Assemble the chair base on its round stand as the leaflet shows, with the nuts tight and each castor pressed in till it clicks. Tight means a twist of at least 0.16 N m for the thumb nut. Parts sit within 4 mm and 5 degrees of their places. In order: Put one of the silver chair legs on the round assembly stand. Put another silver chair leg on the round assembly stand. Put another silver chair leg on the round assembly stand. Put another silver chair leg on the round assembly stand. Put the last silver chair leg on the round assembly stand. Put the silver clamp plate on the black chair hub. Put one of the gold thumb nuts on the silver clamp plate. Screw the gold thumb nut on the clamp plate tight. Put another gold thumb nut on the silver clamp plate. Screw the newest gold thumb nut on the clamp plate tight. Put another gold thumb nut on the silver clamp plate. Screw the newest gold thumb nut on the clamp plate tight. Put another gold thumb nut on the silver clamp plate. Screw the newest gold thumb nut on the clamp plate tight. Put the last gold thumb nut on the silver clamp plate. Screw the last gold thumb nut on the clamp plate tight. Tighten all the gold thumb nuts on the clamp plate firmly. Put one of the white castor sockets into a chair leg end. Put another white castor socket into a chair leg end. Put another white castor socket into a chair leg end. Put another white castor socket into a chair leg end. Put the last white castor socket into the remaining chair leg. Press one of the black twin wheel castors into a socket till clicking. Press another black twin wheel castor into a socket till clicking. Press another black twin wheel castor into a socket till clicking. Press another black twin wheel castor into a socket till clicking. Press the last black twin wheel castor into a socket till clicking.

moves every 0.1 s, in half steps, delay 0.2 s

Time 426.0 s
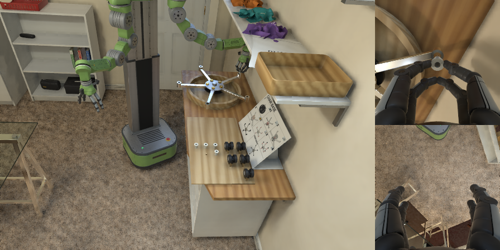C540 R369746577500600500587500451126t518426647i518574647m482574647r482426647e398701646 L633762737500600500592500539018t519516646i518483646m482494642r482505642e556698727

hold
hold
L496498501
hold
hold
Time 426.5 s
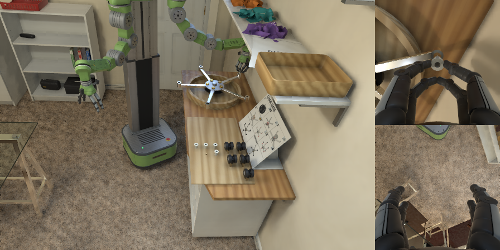C540 R369746577500600500587500451126t518426647i518574647m482574647r482426647e398701646 L633762737500600500592500539018t519516646i518483646m482494642r482505642e556699727

L497496500
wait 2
L496502504
L496506507
L496506507
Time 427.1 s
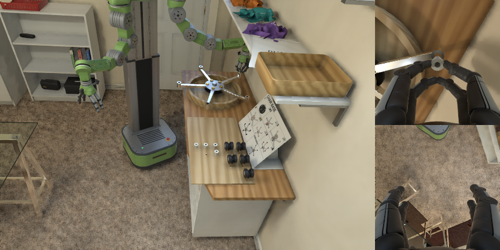C540 R369746577500600500587500451126t518426647i518574647m482574647r482426647e398701646 L632762737500600500592500539018t519516646i518483646m482494642r482505642e556699727

hold
hold
hold
hold
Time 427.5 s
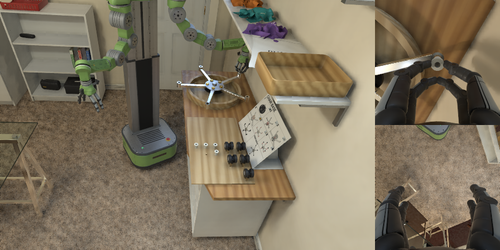C540 R369746577500600500587500451126t518426647i518574647m482574647r482426647e398701646 L632763738500600500592500539018t519516646i518483646m482494642r482505642e556699727

L496500501
L496502501
L497504500503500500500
L497504500504500499500
L494504500501500490500
L493502501497502486500
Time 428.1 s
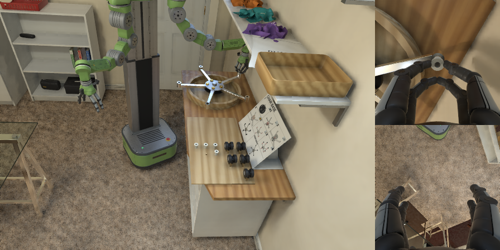C540 R369746577500600500587500451126t518426647i518574647m482574647r482426647e398701646 L632764738501600502592498539018t519516646i518483646m482494642r482505642e555700726

L493500504489502494500
L500496508483500506500
L504498507487500516500
L507502501499500521500
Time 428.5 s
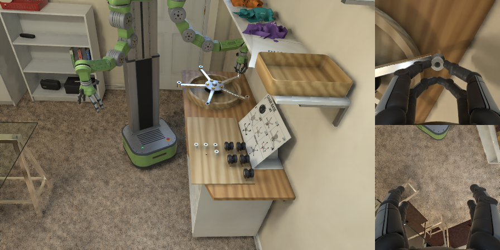C540 R369746577500600500587500451126t518426647i518574647m482574647r482426647e398701646 L631764739504600495592498539018t519516646i518483646m482494642r482505642e553701729

L504502496513500515500
L500500492523500505500
L494500492521500493500
L490498496513502481500
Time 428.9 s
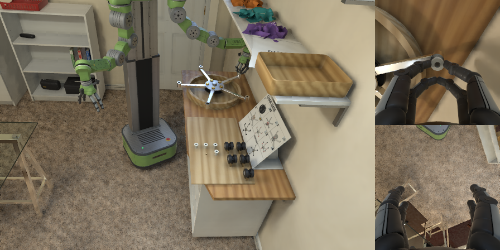C540 R369746577500600500587500451126t518426647i518574647m482574647r482426647e398701646 L633765738493600502592506539018t519516646i518483646m482494642r482505642e561694727

L489498503497502483500
L493498507487500490500
L499500507489500500500
L500504503493500507500
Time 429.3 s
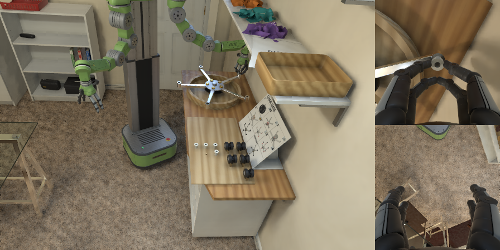C540 R369746577500600500587500451126t518426647i518574647m482574647r482426647e398701646 L631765738503600502592496539018t519516646i518483646m482494642r482505642e553702726

L501502501
L500498500500500503500
hold
hold
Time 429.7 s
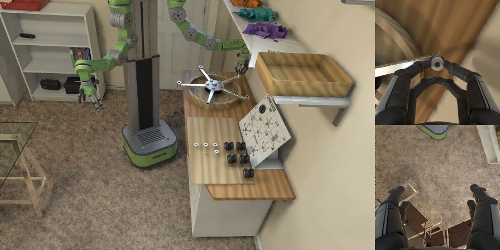C540 R369746577500600500587500451126t518426647i518574647m482574647r482426647e398701646 L632766739500600500592501539018t519516646i518483646m482494642r482505642e556699727

hold
hold
L499506501
L497512500
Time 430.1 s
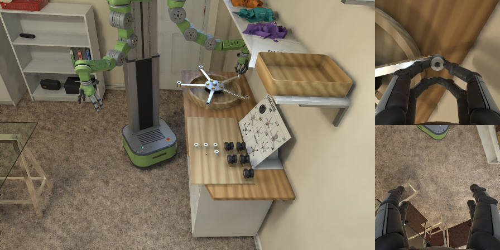C540 R369746577500600500587500451126t518426647i518574647m482574647r482426647e398701646 L632766739499600500592501538018t519516646i518483646m482494642r482505642e556699727

L497512500
L499508501
hold
hold
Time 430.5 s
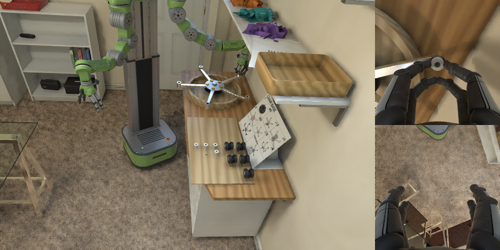C540 R369746577500600500587500451126t518426647i518574647m482574647r482426647e398701646 L632768739499600500592501538018t519516646i518482646m482494642r482505642e556699727

L497500500
hold
hold
hold
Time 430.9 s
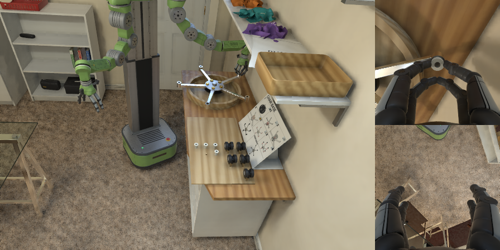C540 R369746577500600500587500451126t518426647i518574647m482574647r482426647e398701646 L632769739499600500592501538018t519516646i518483646m482494642r482505642e556700727

Lt500490496i500515495m500507497r500493497
Lt500499500i500501500m500501500r500499500
L499498501t500501500i500499500m500499500r500501500
Lt500502500i500499500m500499500r500501500
Lt500502499i500499499m500498499r500502499
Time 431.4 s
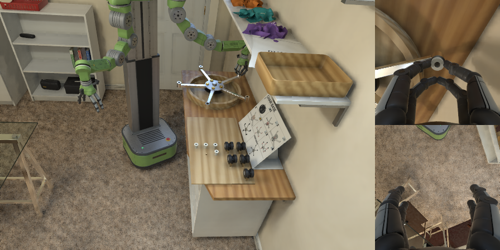C540 R369746577500600500587500451126t518426647i518574647m482574647r482426647e398701646 L632769738499600500592501538021t519518647i518481647m482493642r482506643e556699727

Lt500502500i500498500m500498500r500502500
Lt500509500i500492499m500488502r500513502
Lt500507501i500493500m500485504r500516504
Li500495500m500486504r500515504
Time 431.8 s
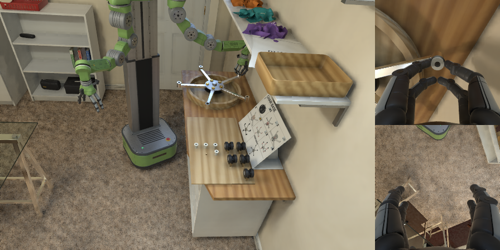C540 R369746577500600500587500451126t518426647i518574647m482574647r482426647e398701646 L632769739499600500592501538027t519521646i518478647m482489642r482510643e556699727

Li500499500m500491502r500509502
Lm500495501r500505501
L497496500
hold
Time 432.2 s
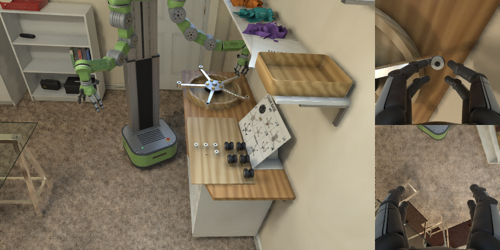C540 R369746577500600500587500451126t518426647i518574647m482574647r482426647e398701646 L632769739499600500592501538037t519527647i518473647m482475646r482525646e556699727

L497496500
L497486500
L499468501
L499458501
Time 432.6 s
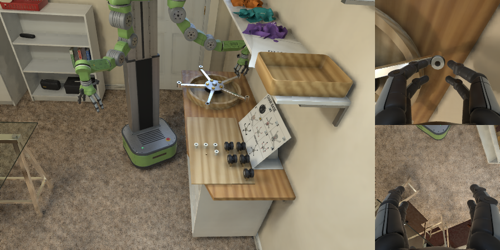C540 R369746577500600500587500451126t518426647i518574647m482574647r482426647e398701646 L632767738499600500592501538037t519527647i518474647m482474646r482526646e556700727

L496454501
L497464500
L499482501
hold
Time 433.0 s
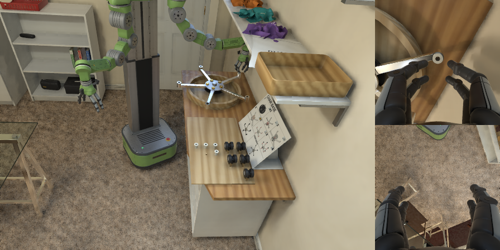C540 R369746577500600500587500451126t518426647i518574647m482574647r482426647e398701646 L632759738500600500592500539037t519527647i518474647m482474646r482526646e556698727

hold
hold
L497498500 B503499500
B510495500
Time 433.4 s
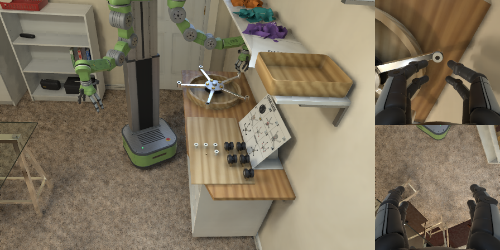C540 R369746577500600500587500451126t518426647i518574647m482574647r482426647e398701646 L632759739499600500592501538037t519527647i518474647m482474646r482526646e556698727

B520489501
B531483501
B541479501
B548476501
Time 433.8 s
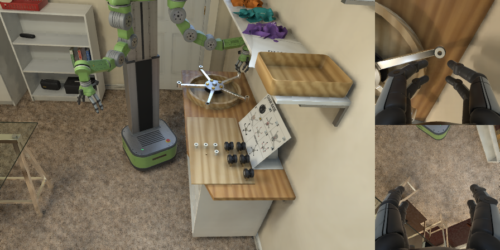C540 R369745567500600500587500451126t518426647i518574647m482574647r482426647e398701637 L632759729500600499592501539037t519527647i518474647m482474646r482526646e556698718

B552473501
B554472501
B553472502
B550474502
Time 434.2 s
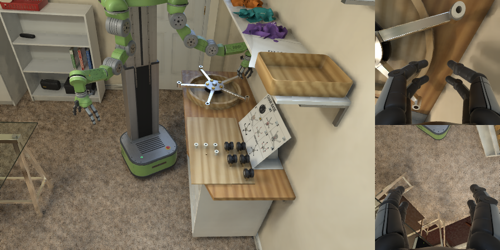C540 R371746542500600500587500451126t518426647i518574647m482574647r482426647e399701612 L633759705499600500592501539037t519527647i518474647m482474646r482526646e557698694

B546476501
B539480501
B530484501
B520490501
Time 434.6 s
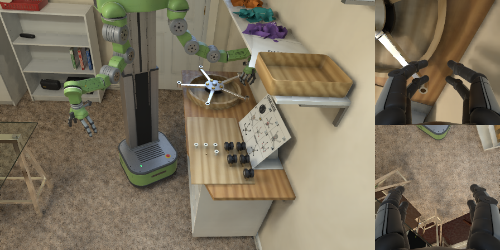C540 R372746519500600501588500452126t518426647i518574647m482574647r482426647e400701589 L634758683499600500592500539037t519527647i518474647m482474646r482526646e558698672

B510495500
hold
hold
hold
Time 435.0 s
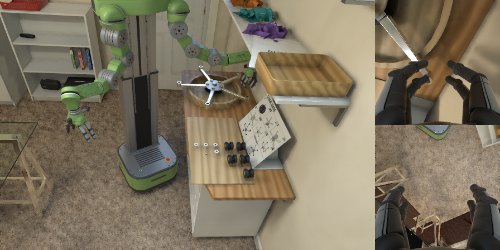C540 R373746514500600500588500452126t518426647i518574647m482574647r482426647e401701583 L634758677500600500592501539037t519527647i518474647m482474646r482526646e558698665

hold
hold
hold
hold
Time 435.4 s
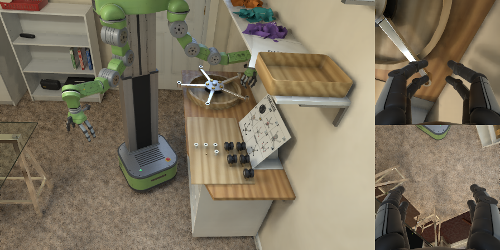C540 R373746514500600500588500452126t518426647i518574647m482574647r482426647e401701583 L634759678499600500592501539037t519527647i518474647m482474646r482526646e558698665

hold
hold
L490500479
L481500451
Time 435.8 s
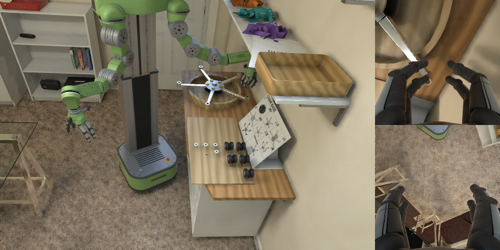C540 R373746514500600500588500452126t518426647i518574647m482574647r482426647e401701583 L634758678499600500592501539037t519527647i518474647m482474646r482526646e558698665

L471502421501502499500
L462502399
L455504389
L455504389
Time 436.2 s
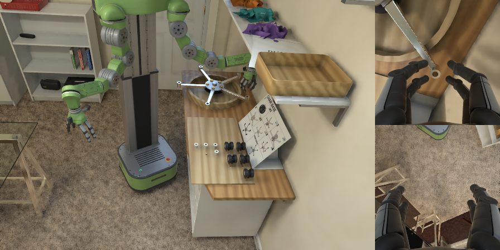C540 R373746514500600500588500452126t518426647i518574647m482574647r482426647e401701583 L628759662500600500592499539037t519527647i518474647m482474646r482526646e551704658

L453504390499502501500
L451504390
L448506393
L445506393499502501500
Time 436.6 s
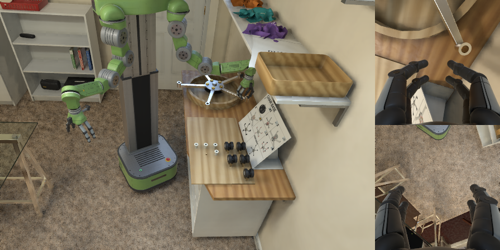C540 R373746514500600500588500452126t518426647i518574647m482574647r482426647e401701583 L617760634500600501592499538037t519527647i518474647m482474646r482526646e543709648

L444504395
L441504395
L439506396497502500500
L437506399
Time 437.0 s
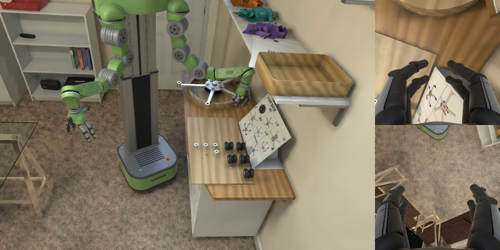C540 R373746513500600500588500452126t518426647i518574647m482574647r482426647e401701583 L606762613501600501593499537037t519527647i518474647m482474646r482526646e535713640

L435506400499502501500
L434506402
L434504402499502501500
L430506403
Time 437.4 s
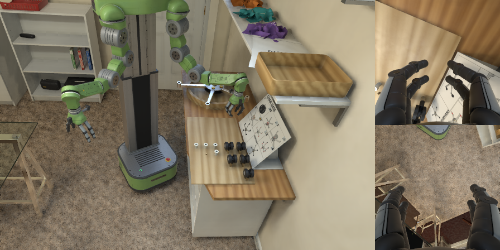C540 R373746514500600500588500452126t518426647i518574647m482574647r482426647e401701583 L593763591501600501593499536037t519527647i518474647m482474646r482526646e529715633

L428506405
L428504405497502500500
L425504408
L424504409
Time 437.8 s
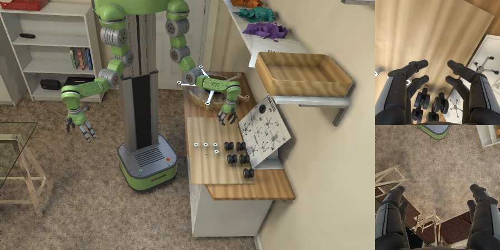C540 R373746513500600500588500452126t518426647i518574647m482574647r482426647e401701583 L577765569500600500594500535037t519527647i518474647m482474646r482526646e525715624

L421504412499502501500
L423506416
L428514422
L436522431497502500500
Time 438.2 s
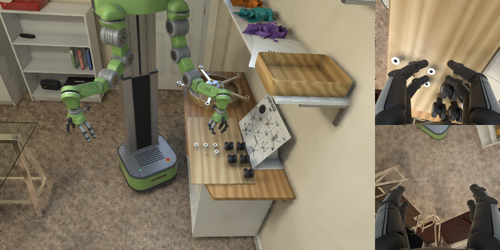C540 R372746513500600500588500452126t518426647i518574647m482574647r482426647e401701583 L560766549500600501594500534037t519527647i518474647m482474646r482526646e520713614

L457532455
L480536480
L496524496
L501508501
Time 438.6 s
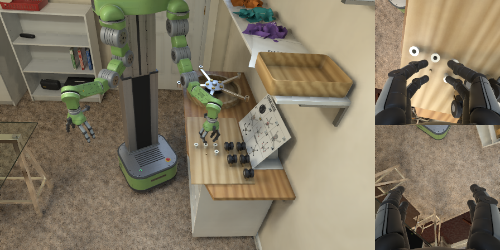C540 R372746513500600500588500452126t518426647i518574647m482574647r482426647e401701583 L550773538500600500594500533037t519527647i518474647m482474646r482526646e517711608

L503500503
hold
L500500503
hold
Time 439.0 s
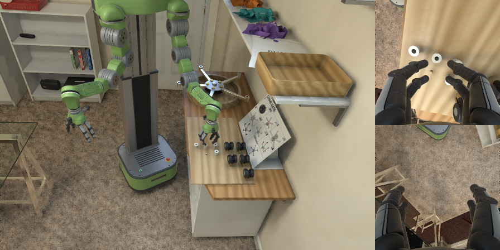C540 R372746513500600500588500452126t518426647i518574647m482574647r482426647e401701583 L550774538500600500594500533037t519527647i518474647m482474646r482526646e517711608

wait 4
L501498504
hold
hold
hold
L500512500500512500500
L497526497501524501500
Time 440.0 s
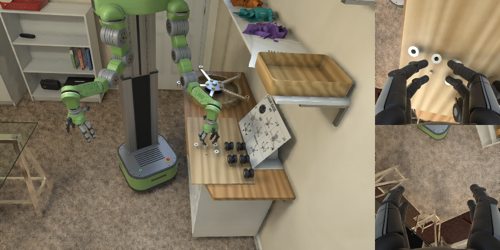C540 R372746513500600500588500452126t518426647i518574647m482574647r482426647e401701583 L550774538500600500594500533037t519527647i518474647m482474646r482526646e517712608

L497536497501520501500
L499538499
L499532501499502499500
L499520504
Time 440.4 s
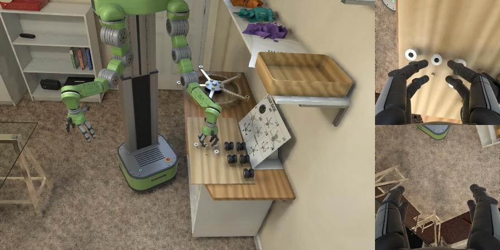C540 R372746513500600500588500452126t518426647i518574647m482574647r482426647e401701583 L550781537499600501598500521037t519527647i518474647m482474646r482526646e518711607

L499510504
L500504503
hold
hold
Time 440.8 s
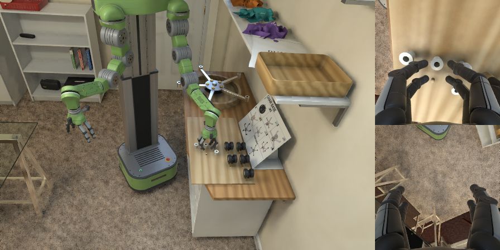C540 R372746513500600500588500452126t518426647i518574647m482574647r482426647e401701583 L550785537500600500598500521037t519527647i518474647m482474646r482526646e518711607

hold
Lt500493499i500505500m500505500r500495500
Lt500488499i500511500m500511500r500489500
Lt500487500i500512500m500511500r500488500
Lt500498500i500503500m500502500r500498500
Lt500496498i500509497m500506497r500493497
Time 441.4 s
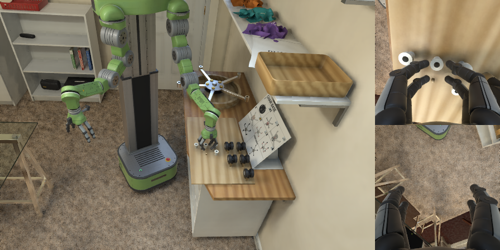C540 R372746513500600500588500452126t518426647i518574647m482574647r482426647e401701583 L550785537500600500598500521023t519518646i518479647m482480646r482520647e518711607

Lt500488494i500519491m500515493r500485492
Lt500481491i500527487m500524488r500476488
Li500525488m500519491r500482491
Lt500480491i500527488m500514493r500486494
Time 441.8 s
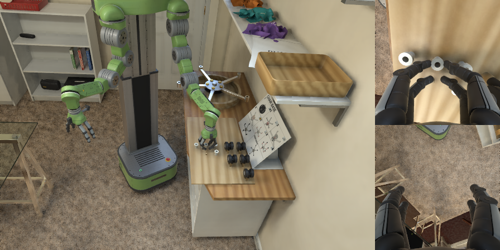C540 R372746513500600500588500452126t518426647i518574647m482574647r482426647e401701583 L550785537500600500598500521019t519517646i518482646m482492642r482508642e518711607

Lm500514494
hold
hold
hold
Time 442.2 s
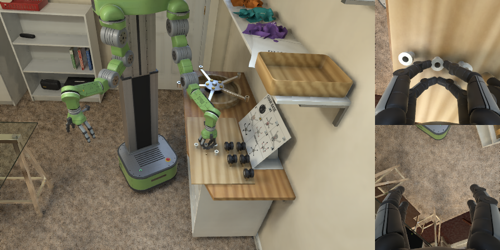C540 R372746513500600500588500452126t518426647i518574647m482574647r482426647e401701583 L550785537500600500598500521018t519516646i518482646m482494642r482505642e518711607

L500496503
L500492503499500501500
L500486503
L503480503
L501464501
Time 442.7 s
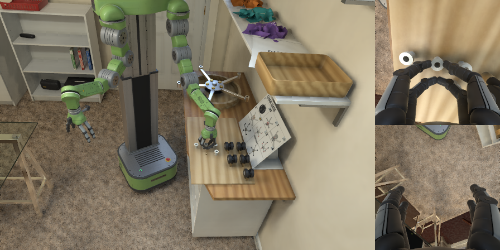C540 R372746513500600500588500452126t518426647i518574647m482574647r482426647e401701583 L549784537500600500598500521018t519516646i518482646m482494642r482505642e518711607

L504452507
L529448534500498500500
L556456566501494501500
L575470584501490501500
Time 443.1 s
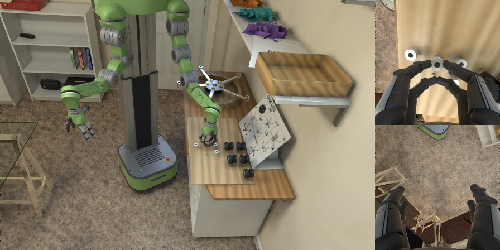C540 R372746513500600500588500452126t518426647i518574647m482574647r482426647e401701583 L552774540500600499598500521018t519516646i518482646m482494642r482505642e518712610

L580482592500488500500
L582488597501490499500
L580488595503490500500
L580486595503488500500
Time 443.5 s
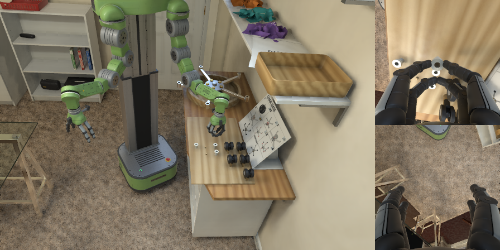C540 R373746514500600500588500452126t518426647i518574647m482574647r482426647e401701583 L566770556500600499596501528018t519516646i518482646m482494642r482505642e522715620

L579486597503488500500
L578486598501488499500
L576488600500488500500
L576486600501488501500
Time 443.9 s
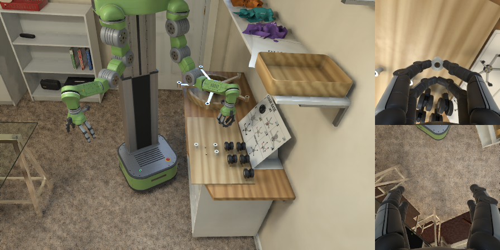C540 R373746513500600500588500452126t518426647i518574647m482574647r482426647e401701583 L584767577500600499593501536018t519516646i518482646m482494642r482505642e527715629

L576486600503490500500
L575486598501490499500
L572484598501488499500
L570484600501488499500
